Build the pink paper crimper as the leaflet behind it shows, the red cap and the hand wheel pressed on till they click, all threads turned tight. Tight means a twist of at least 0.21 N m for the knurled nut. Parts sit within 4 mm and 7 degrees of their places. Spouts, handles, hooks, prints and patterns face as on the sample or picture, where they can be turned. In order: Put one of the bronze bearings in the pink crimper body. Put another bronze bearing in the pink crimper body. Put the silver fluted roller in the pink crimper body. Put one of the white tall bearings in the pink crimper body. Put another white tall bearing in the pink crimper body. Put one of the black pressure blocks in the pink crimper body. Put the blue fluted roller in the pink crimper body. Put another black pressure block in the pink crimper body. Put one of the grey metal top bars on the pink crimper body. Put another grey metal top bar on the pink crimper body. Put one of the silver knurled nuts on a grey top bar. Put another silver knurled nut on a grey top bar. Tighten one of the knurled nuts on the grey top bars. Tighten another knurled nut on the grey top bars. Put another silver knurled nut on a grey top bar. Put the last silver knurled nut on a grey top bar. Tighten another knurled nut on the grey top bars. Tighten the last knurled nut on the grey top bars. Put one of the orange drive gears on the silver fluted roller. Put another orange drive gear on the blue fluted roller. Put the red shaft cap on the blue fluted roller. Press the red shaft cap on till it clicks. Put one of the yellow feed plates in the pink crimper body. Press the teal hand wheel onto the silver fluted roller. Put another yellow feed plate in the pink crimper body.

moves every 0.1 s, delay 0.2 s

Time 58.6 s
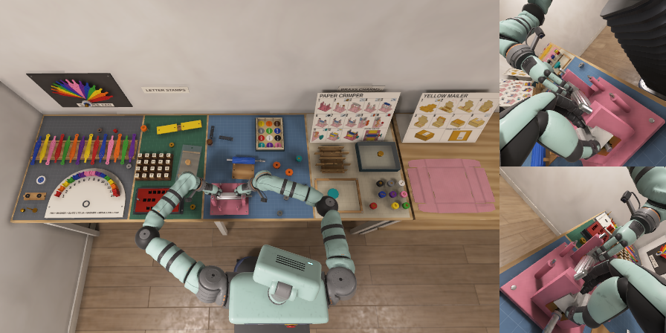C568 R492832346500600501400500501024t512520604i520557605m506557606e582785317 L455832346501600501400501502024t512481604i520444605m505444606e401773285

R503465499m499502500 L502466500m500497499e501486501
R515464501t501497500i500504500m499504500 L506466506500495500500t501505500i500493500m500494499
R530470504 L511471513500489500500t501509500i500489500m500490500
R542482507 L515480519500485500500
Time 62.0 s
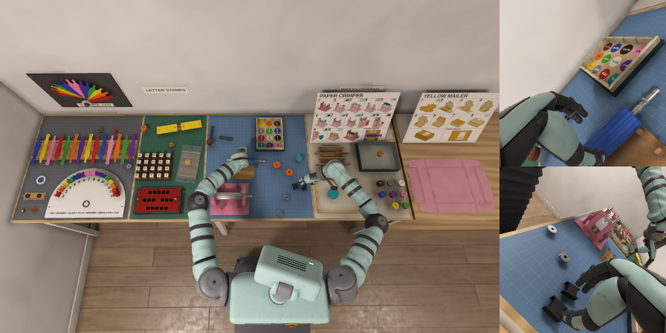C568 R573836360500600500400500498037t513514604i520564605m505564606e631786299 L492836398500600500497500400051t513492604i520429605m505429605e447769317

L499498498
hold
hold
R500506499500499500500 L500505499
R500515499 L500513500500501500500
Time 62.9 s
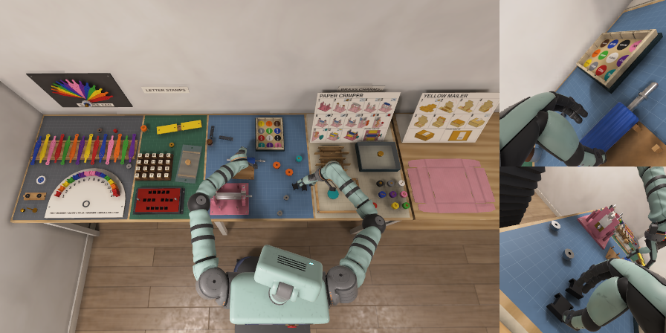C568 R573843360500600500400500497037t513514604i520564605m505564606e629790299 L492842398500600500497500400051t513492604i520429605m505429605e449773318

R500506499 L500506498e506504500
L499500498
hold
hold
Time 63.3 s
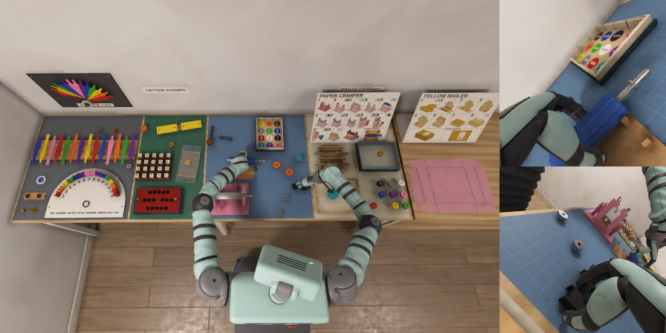C568 R573851360500600500400500497037t513514604i520564605m505564605e627795299 L492849398500600500496500400051t513492604i520429605m505429605e451778318

Rt500503500i500497500m500497500
R500501498t500506500i500495500m500495500
Ri500495500
Rt500504500i500495500m500495500
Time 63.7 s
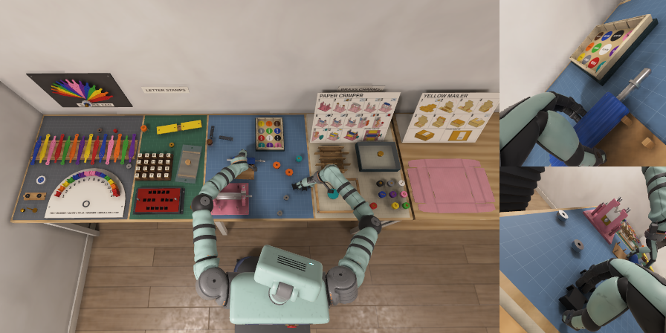C568 R573851360500600500400500497036t513515604i520564605m505564605e627795299 L492849398500600500496500400051t513492604i520429605m505429605e451777318

Rt500504500i500495500m501496500
Ri500495500m501496500
Rt500504500i500495500m501496501
Rt500499500m500502501
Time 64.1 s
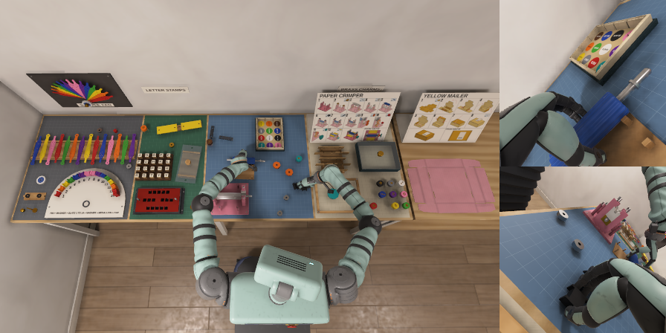C568 R573851360500600500400500497023t513521604i520557605m505556605e627795298 L492849398500600500496500400051t513492604i520429605m505429605e451777318

Rt500506498i499498499m500499499
Rt501513497i499496498m500497498
R499499499t501518495i499494498m500494498
Rt501516496i499493498 Lt500495500i500505500m500505500
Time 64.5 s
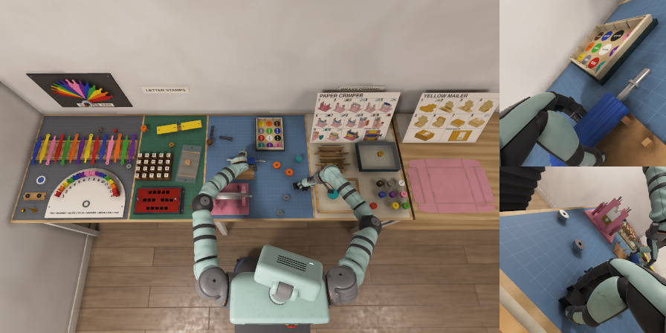C568 R573851360500600500400500497021t513521604i520554606m505554605e627795298 L492849398500600500496500400051t513492604i520429605m505429605e451777318

Ri499492498m499493498 L500499499
Lt500495500i500505500m500505500
Rt501516495 L499499498t500496500i500505500m500505500
L499499498t500496500i500505500m500505500
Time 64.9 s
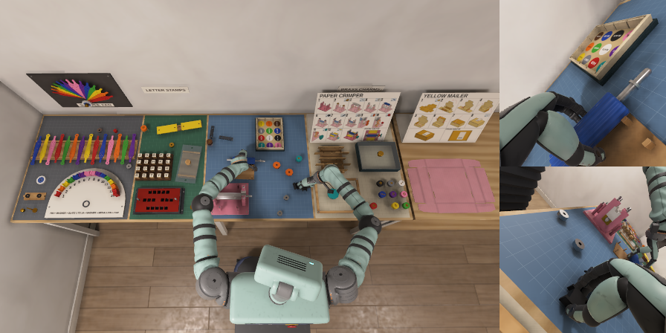C568 R573851360500600500400500497019t513523604i520554605m506554605e627795299 L492849398500600500496500400044t513489604i520432605m505432606e451778318

Lt500496500i500505500m500506500
Lt500496500i500504500m500506500
Lt500501500i500504500m500501500
Lt500491498m500505498
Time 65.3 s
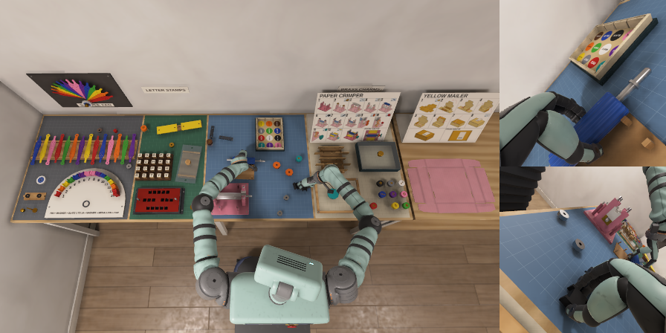C568 R573851360500600500400500497018t513523604i520554605m505554605e627795299 L492849398500600500496500400034t513485604i520438605m505438606e451778318

Lt501478495i499509498m500510496
Lt503467489i498514496m499516494
R499497499 L499495498t503468489i498515496m499516494
R499490499 L499487498t503467488i499517495m499518493
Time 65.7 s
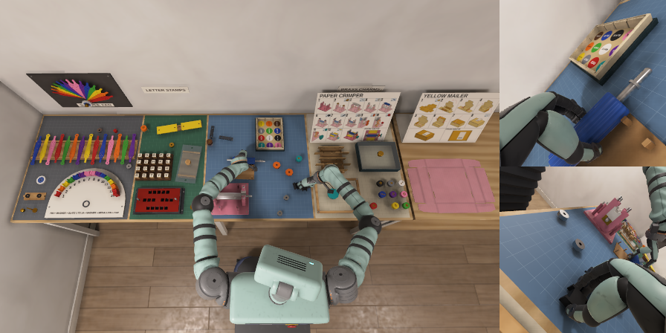C568 R573851360500600500400500497018t513523604i520554605m505554605e627795299 L492849398500600500496500400031t513483604i520440605m506440605e451778318

R499480499 L499477498t503468488i499517495
R500470498500502500500 L500464498
R500463498500505500500 L499456495
R500462498500511500500 L496453489e486472497
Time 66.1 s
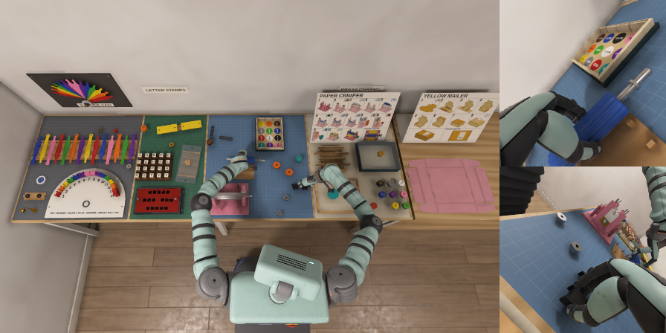C568 R573847360500600500400500497018t513523604i520554605m505554605e628793299 L492845398500600500496500400029t513482604i520441605m505441605e449775318

R501464498500515500500e513478495 L492457479500499499500e478469493
R503469495500517500500e514479492 L486467464
R507473493500517501500e515481489 L482475454500499500500
R511476490500517501500e517483485 L481478451499498500500
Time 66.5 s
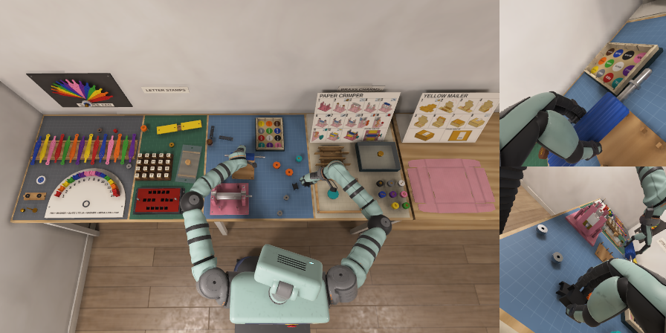C568 R573832360500600500401500512018t513523604i520554605m505554605e634783297 L490827394501600501497501400029t513482604i520441605m505441605e441762316

R514478487500517500500 L481480450
R516479487500517500500 L481482450499499500500
R517479487500517500500 L482485449499499500500
R517479486499517500500 L484491447499498500500
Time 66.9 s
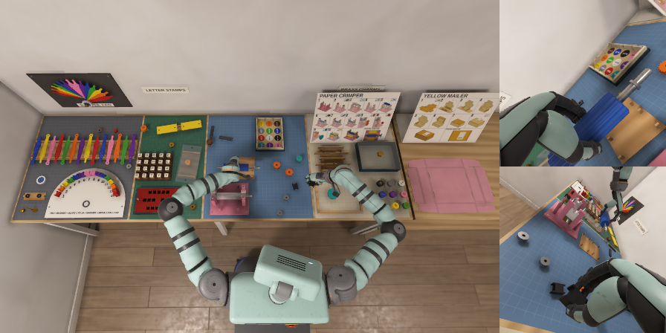C568 R578821356500600500408500538018t513523604i520554605m505554605e642775289 L482817373501600501499501400029t513482604i520441605m505441605e424751306

R516479486499517500500 L486499451
R516479486500517500500 L490512463
R516481488500516500500 L494521476
R513484491500513500500m500492497 L497521489
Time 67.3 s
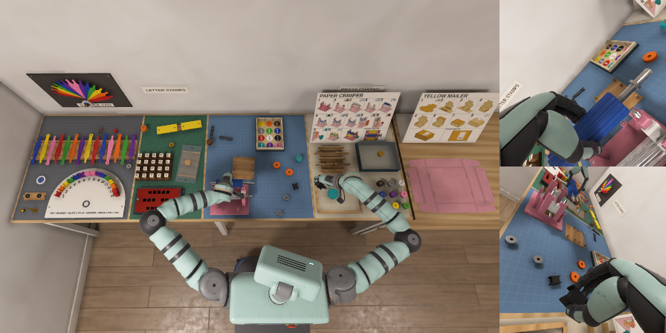C568 R585812350500600500421500561018t513523604i520554605m505554605e649765279 L475814352501600502501502400029t513482604i520441605m505441605e412747293

R509489493500509500500 L499515497
R504494496 L500506499
R501497498499501500500
hold
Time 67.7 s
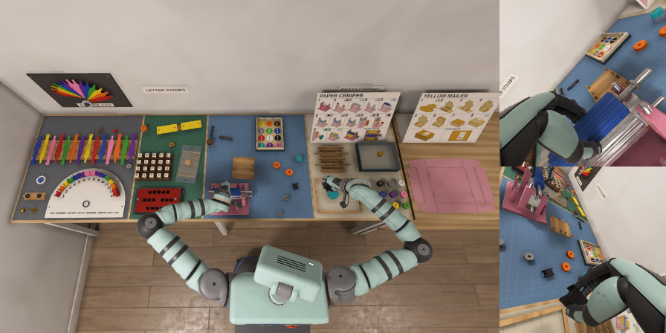C568 R591806346500600500435500576018t513523604i520554605m505554605e652759271 L473823346501600501501501400029t513482604i520441605m505441605e409751293

L500498499
L500499499500500499500
L500501499499500499500
L500503499499500499500t504467487m499517494
